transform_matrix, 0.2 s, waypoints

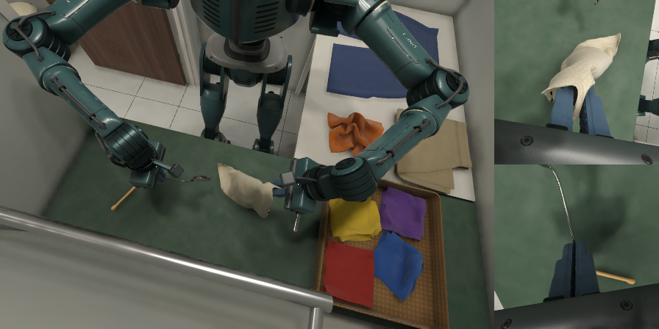R 483 -156 914, 1 0 -100, 100 5 1, 2. L 485 150 990, -3 -57 -82, -100 4 0, 8. Base. Camera 638 89 1530, -36 -2 -93, -17 99 5
right matrix: -0.046 0.999 0.012 0.483 0.999 0.046 -0.001 -0.156 -0.002 0.012 -1.000 0.914; gripper: 0.002
left matrix: -0.032 -0.999 -0.026 0.485 -0.822 0.041 -0.568 0.150 0.569 0.003 -0.823 0.990; gripper: 0.008
base: 0.000 0.000 0.000

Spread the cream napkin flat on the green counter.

right matrix: -0.046 0.999 0.011 0.483 0.999 0.046 0.000 -0.156 -0.001 0.011 -1.000 0.914; gripper: 0.000
left matrix: -0.032 -0.999 -0.027 0.485 -0.822 0.042 -0.568 0.155 0.569 0.004 -0.823 0.988; gripper: 0.005
